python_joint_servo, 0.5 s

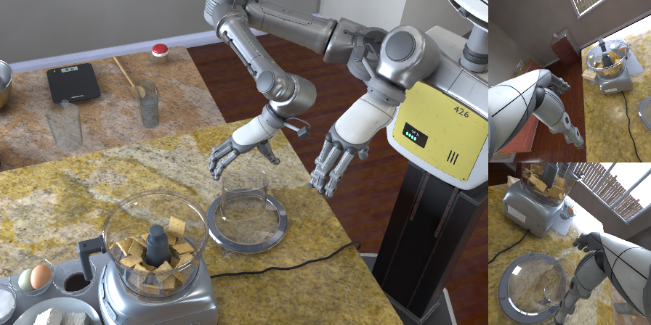R joints 74 82 -65 138 -118 92 -80, 464 -286 171, 0 0 -100, 89 -46 0, 104, tips 7 -28 125, 25 130 123, 7 130 124, -11 131 120. L joints 117 50 -69 122 90 -94 98, 527 0 441, 0 0 -100, -100 0 0, 104, tips 9 10 133, 25 -112 135, 7 -113 135, -11 -113 131. Torso joints 782. Camera 1173 376 1157, -52 -49 -70, -72 70 4
right.servo_j([1.293, 1.438, -1.126, 2.404, -2.054, 1.609, -1.399])
right.gripper.move(0.104)
right.move_thumb(0.007, -0.028, 0.125)
right.move_index(0.025, 0.130, 0.123)
right.move_middle(0.007, 0.130, 0.124)
right.move_ring(-0.011, 0.131, 0.120)
left.servo_j([2.036, 0.872, -1.197, 2.121, 1.572, -1.646, 1.703])
left.gripper.move(0.104)
left.move_thumb(0.009, 0.010, 0.133)
left.move_index(0.025, -0.112, 0.135)
left.move_middle(0.007, -0.113, 0.135)
left.move_ring(-0.011, -0.113, 0.131)
torso.move(0.782)

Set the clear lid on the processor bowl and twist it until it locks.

right.servo_j([1.210, 1.382, -1.214, 2.412, -2.210, 1.576, -1.325])
right.move_thumb(0.007, -0.024, 0.126)
right.move_index(0.025, 0.119, 0.132)
right.move_middle(0.007, 0.120, 0.131)
right.move_ring(-0.011, 0.120, 0.127)
left.servo_j([2.036, 0.872, -1.196, 2.123, 1.572, -1.646, 1.704])
